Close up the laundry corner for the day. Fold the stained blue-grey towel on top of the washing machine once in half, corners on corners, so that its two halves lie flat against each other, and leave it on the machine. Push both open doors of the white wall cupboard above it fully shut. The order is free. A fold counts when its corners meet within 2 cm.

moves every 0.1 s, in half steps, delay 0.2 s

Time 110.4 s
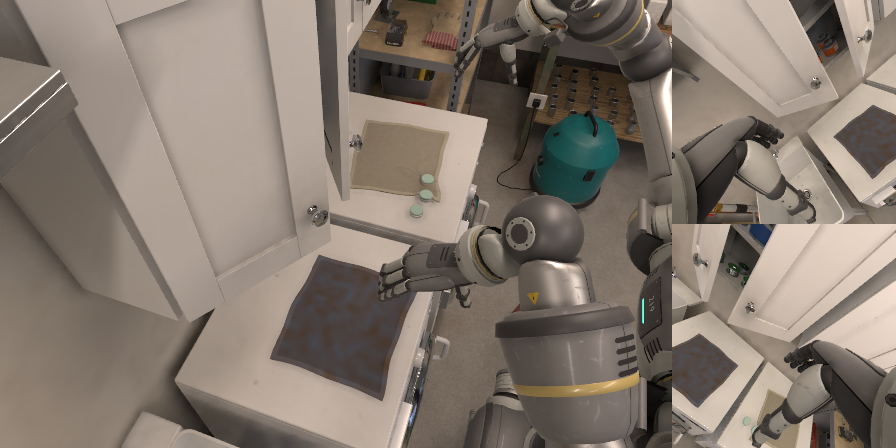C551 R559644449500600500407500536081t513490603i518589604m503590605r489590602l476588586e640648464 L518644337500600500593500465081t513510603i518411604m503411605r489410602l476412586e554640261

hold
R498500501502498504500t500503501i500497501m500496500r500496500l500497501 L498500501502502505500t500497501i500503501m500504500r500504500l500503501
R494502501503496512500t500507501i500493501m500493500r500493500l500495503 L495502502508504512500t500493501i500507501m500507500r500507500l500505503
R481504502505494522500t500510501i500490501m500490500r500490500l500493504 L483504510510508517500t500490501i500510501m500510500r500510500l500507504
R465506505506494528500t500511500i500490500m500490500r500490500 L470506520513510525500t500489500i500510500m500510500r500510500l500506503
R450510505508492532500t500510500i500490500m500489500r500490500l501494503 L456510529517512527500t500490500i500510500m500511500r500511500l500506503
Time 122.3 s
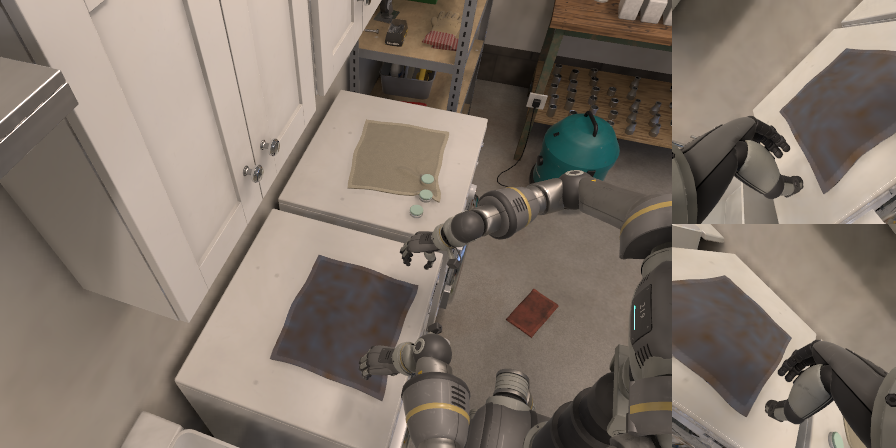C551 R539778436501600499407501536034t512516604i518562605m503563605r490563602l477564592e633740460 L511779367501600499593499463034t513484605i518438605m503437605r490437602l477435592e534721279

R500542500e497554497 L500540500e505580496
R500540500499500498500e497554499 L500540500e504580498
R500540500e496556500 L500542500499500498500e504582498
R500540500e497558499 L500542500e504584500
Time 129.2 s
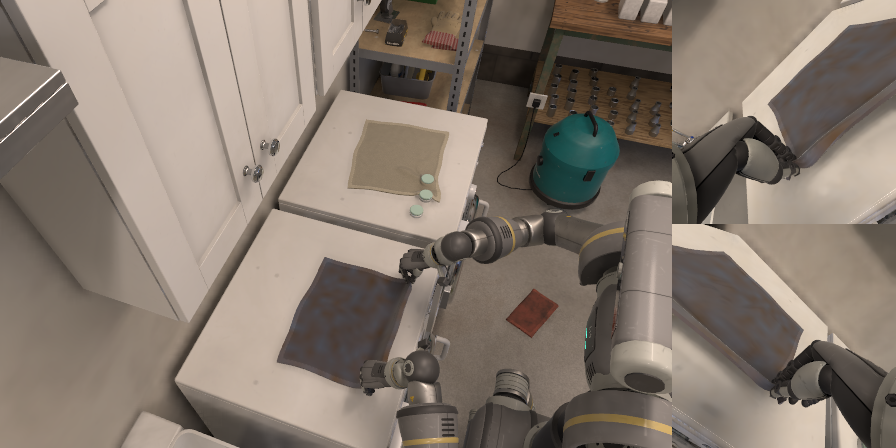C551 R535795438500600500407500536000t514534606i519544606m506543607r489538602l477540592e630770458 L508795368500600500593500464000t516469606i519456606m506458605r490462602l477460592e538765281

hold
R484482507 L483482506
R465464514 L465464514
R441458525 L443458524e470470531
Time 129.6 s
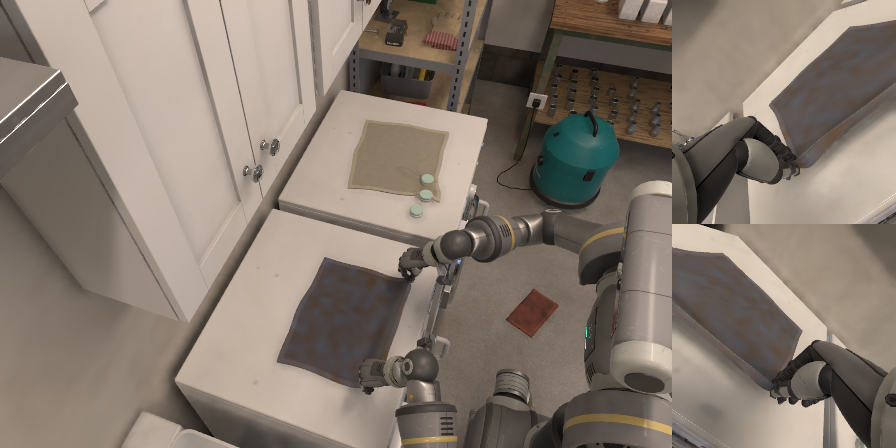C551 R534793439500600501407500536000t514534606i519544606m506543607r489538602l477540592e628769458 L506793369500600500593500464000t516469606i519456606m506458605r490462602l477460592e537764282

R426462531 L428464531
R416476534 L416476534
R413494535 L413494535
R413512535 L413512535500502500500
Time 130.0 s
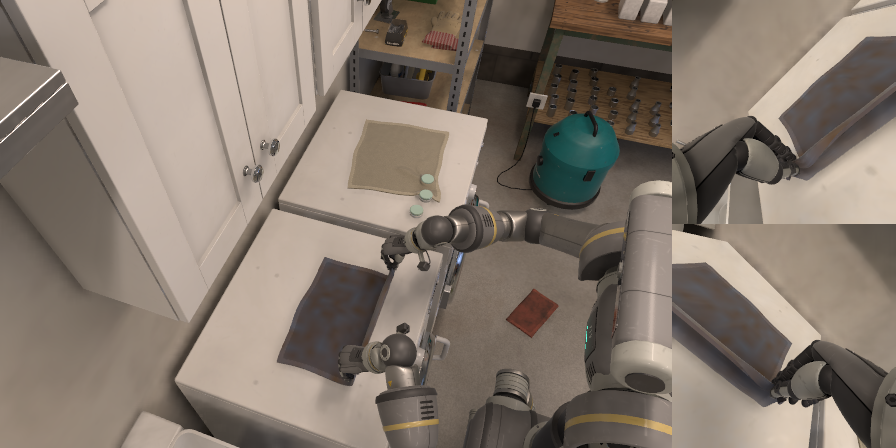C551 R521785444500600500407500536000t514534606i519544606m506543607r489538602l477540592e617767457 L494786374500600500593500464000t516469606i519456606m506458605r490462602l477460592e532759288

R414526537499500503500 L415526535
R417538536 L420538532m498508496
R422546531 L424546530
R427552529 L427552529
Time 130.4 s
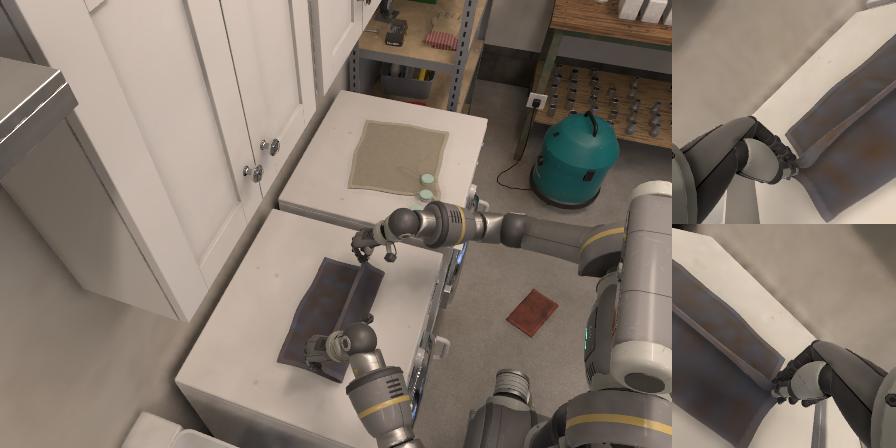C551 R502789452500600500407500536000t514534606i519544606m506543607r489538602l477540592e602765453 L475789382501600500593499463000t515469606i519456606m506458605r490462602l477460592e528756299

R435554527 L435554525
R451546522 L452546520
R467534515 L468536512t502466482
R485518507t501527488i498487494m498493495r500505501l499504500 L485520505t501475488i498512495m500503498r499496500l499496501
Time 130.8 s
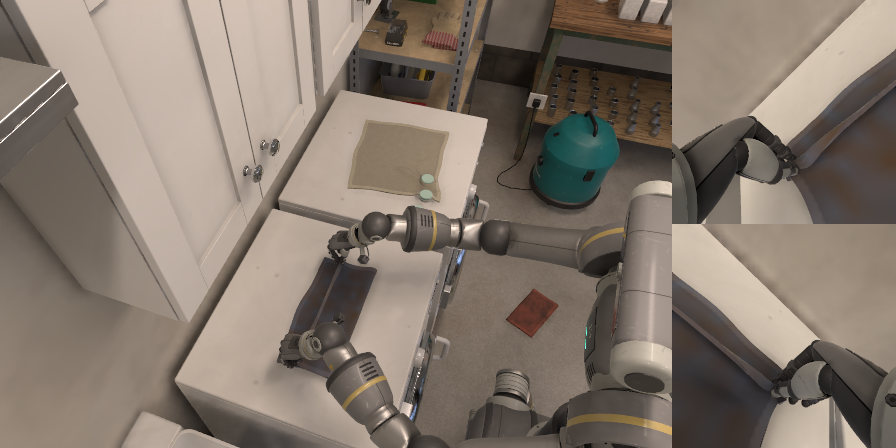C551 R487800458500600499407500536000t514534606i519544606m506543607r489538602l477540592e589762446 L460800388501600500593499463000t515469606i518456606m504458605r490462602l477460592e528755313

R496506502t499506496i499500498m498504498r500509501l499510501 Lt499493496i499498499m500493500r499490500l498488501
Rt499490499i499510500m498510500r500516501l500516500 Lt498506499i500495499m500490500r500484500l499485500
Rt499488498i499512500m499511499r500511500 L500500500t498509499i500489499m500488500r500488500l501488499
Rt499487499i499510499m500510499r500506499 Lt498510500i500490499m500490500r501493500l501493499
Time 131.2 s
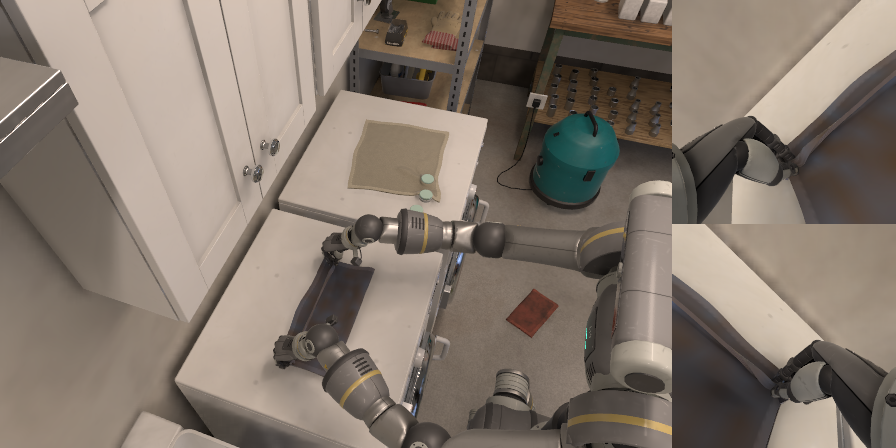C551 R484803459500600500407500536003t513533605i518549606m504548606r489547603l476549593e585761443 L457803389500600500593500463005t514469604i518452606m503452605r489452602l476450593e529754318

Rt500494499i500503499m500504499r500504499l501504500 Lt499505500i500494499m500495500r501496500
Rt500499500r500503500 Lt499501500i500499500m500499500l500498500
Rl500501500 Lt500499500
Ri500499500m500499500
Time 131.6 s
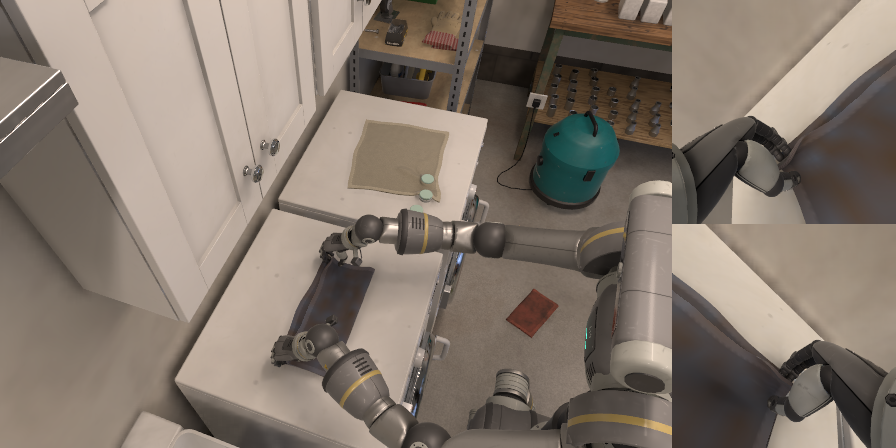C551 R484803459500600500407500536022t513522604i518557605m503557605r489554602l477557592e585761443 L457803389500600500593500463022t513478604i518443605m503443605r490445602l477443592e528754318

Li500501500
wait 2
R500480500t500496500i500505500m500505500r500505500l500505500 L500480500t500504500i500496500m500496500r500496500l500496500e493488494
R502458499t500492500i500508500m500508500r500509500l500508500 L503458501t500508500i500492500m500492500r500492500l500492500e488482488
R508430498t500489500i500510500m500511500r500509500l500510500 L507432497t500511500i500489500m500490500r500490500l500491500
R515418495t500489500i500511500m500511500r500510500l501510500e511480528 L516418493t500511500i500489500m500489500r500490500l500491500
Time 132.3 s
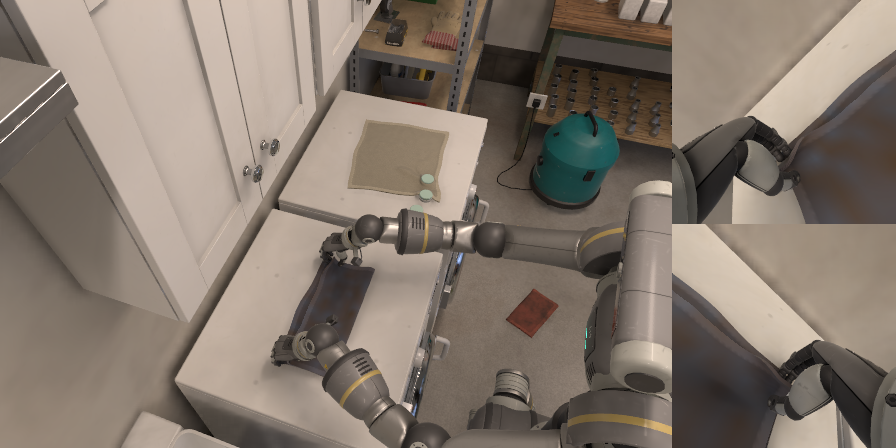C551 R484800459500600500407500536025t513521604i518558605m503558605r489559602l477560592e585760444 L457800389500600500593500463025t513479604i518442605m503442605r490442602l477440592e527752317

R528406489t500489500i500511500m500511500r500511500l500511499 L526406490t500511500i500489500m500489500r500489500l500490500
R543410483t500489500i500511500m500511500r500512500l500510498 L541410484t500511500i500489500m500489500r500489500l500490499
R556426479t500489500i500511500m500511500r500512500l500509497 L556424479t500512500i500489500m500489500r500489500l500492498
R564444475t500489500i500511500m500511500r500510500l500508496 L564442475t500512500i500490500m500489500r500490500l500492496
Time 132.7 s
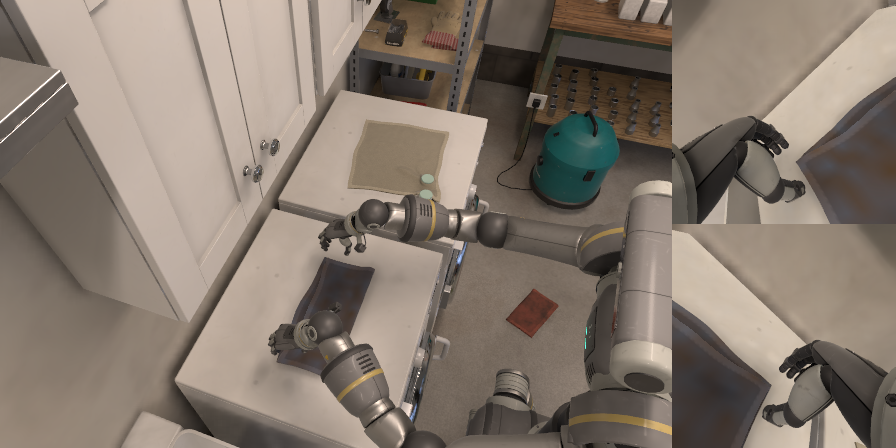C551 R488784458499600500407499536049t512509604i518571605m503571605r489570602l477573592e587757449 L461785388500600500593500463049t512491604i518430605m503430605r490430602l477428592e525749312

R556464479t500489499i500508500m500510500r500510500l500508496 L556466479t500511499i500493500m500489500r500489500l500491496
R542480485t500491499i500505499m500508500r500508500l500507496 L541480484t500508499i500492499m500492500r500493500l499492496e498498472
R521492493i500504499l500503498 L523492492m500495500r500494499l499494497
Rl500502499
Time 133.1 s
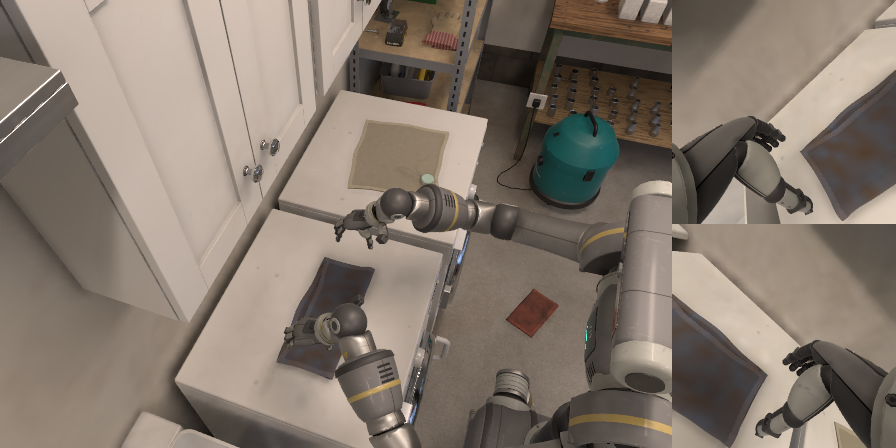C551 R500772453499600500407499536078t512494604i518585605m503585605r489585603l477584588e595757454 L473772383500600500593500463078t512506604i518416605m503415605r490416603l477418589e524749303

Rl500500501 Lr500498500
hold
Rl499500500
Rl500501500
hold
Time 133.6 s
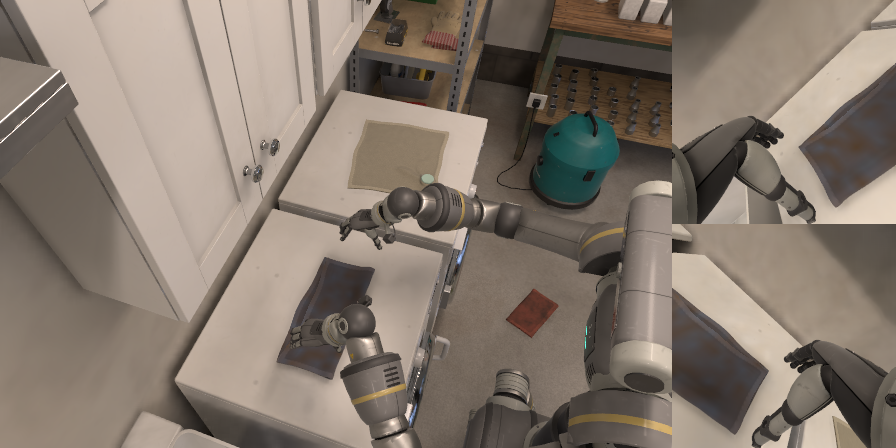C551 R503771452500600500407500536081t512489603i518589604m503589605r489590603l476587586e597758455 L476771382500600500593500463081t512510603i518411604m503410605r490410602l476412586e524748301

R500500500
hold
hold
hold
hold
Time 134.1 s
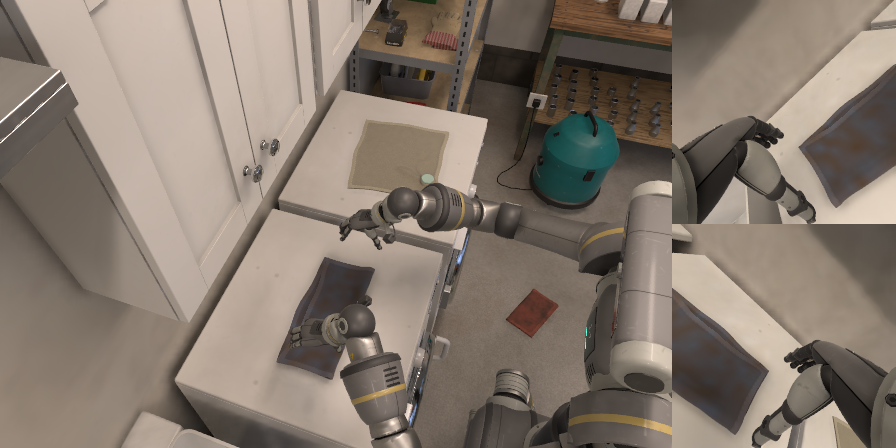C551 R503771452500600500407500536081t512489603i518589604m503589605r489590603l477587586e597758455 L476771382500600500593500463081t512510603i518411604m503410605r490410602l476412586e524748301

hold
hold
hold
hold
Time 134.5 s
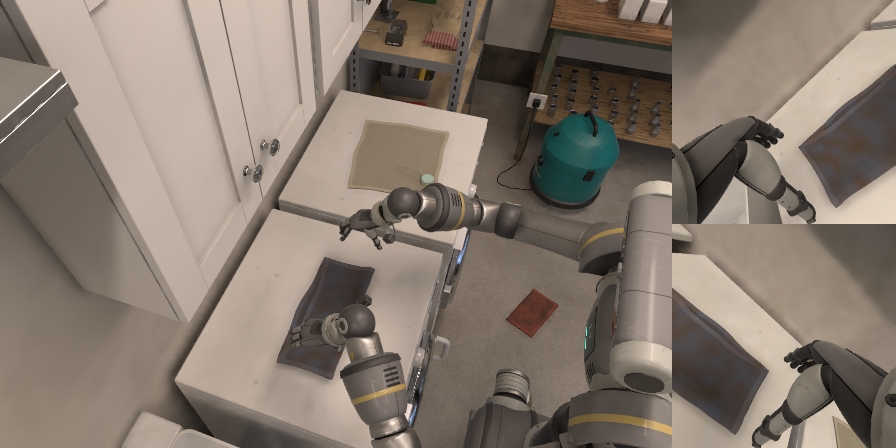C551 R503771452500600500407500536081t512489603i518589604m503589605r489590603l477587586e597758455 L476771382500600500593500463081t512510603i518411604m503410605r490410602l476412586e524748301

done
